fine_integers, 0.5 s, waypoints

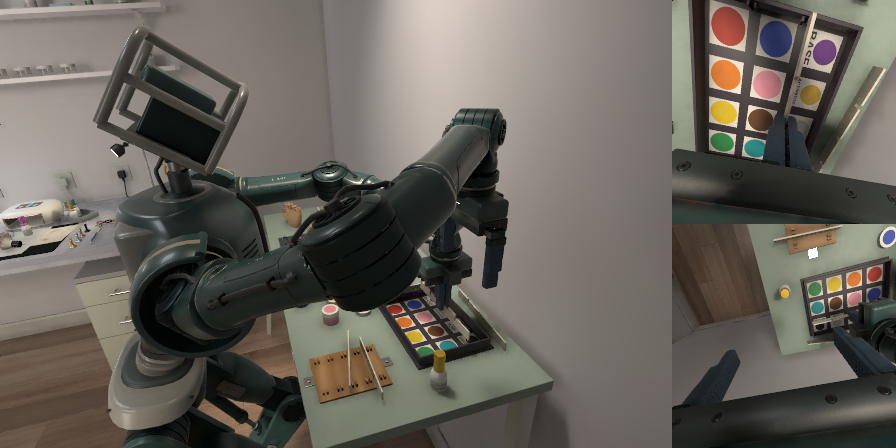R 468 -251 276, 0 0 -100, 0 100 0, 110. L 532 -79 56, 0 0 -100, 100 1 0, 2. Base. Camera 145 -714 596, 21 89 -41, 96 -26 -7
46790,-25113,27637,-7,-31411,-3,11000,53241,-7863,5631,-22056,-22311,8,189,0,0,0

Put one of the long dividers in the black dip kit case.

46784,-25111,27642,-8,-31412,-4,11000,53340,-7472,4519,-22188,-22452,223,35,-22,-2,1
